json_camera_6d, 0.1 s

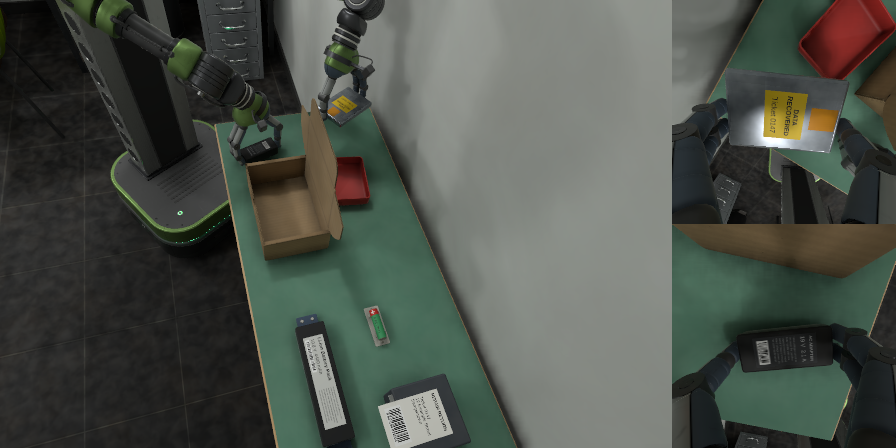R -195 -188 1089, 4 68 73, -84 42 -35, 88, tips 0 -51 146, 12 53 146, -12 54 147. L 15 -297 1048, 2 61 80, -68 59 -43, 111, tips 0 64 146, 12 -64 147, -12 -64 146. Base. Camera 876, 10 -51 -86
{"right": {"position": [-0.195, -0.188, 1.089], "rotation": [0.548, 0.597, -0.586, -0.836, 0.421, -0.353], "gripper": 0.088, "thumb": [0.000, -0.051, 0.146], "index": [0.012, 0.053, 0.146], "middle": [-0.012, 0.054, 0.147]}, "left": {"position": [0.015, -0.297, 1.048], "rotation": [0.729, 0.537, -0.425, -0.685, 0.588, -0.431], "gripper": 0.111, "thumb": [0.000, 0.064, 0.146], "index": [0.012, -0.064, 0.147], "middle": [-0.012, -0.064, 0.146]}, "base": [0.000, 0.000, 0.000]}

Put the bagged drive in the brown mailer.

{"right": {"position": [-0.195, -0.190, 1.087], "rotation": [0.547, 0.597, -0.587, -0.836, 0.421, -0.352], "gripper": 0.072, "thumb": [0.000, -0.036, 0.145], "index": [0.012, 0.040, 0.147], "middle": [-0.012, 0.041, 0.147]}, "left": {"position": [0.015, -0.298, 1.048], "rotation": [0.729, 0.537, -0.426, -0.685, 0.588, -0.431], "gripper": 0.097, "thumb": [0.000, 0.051, 0.148], "index": [0.012, -0.050, 0.149], "middle": [-0.012, -0.053, 0.148]}, "base": [0.000, 0.000, 0.000]}
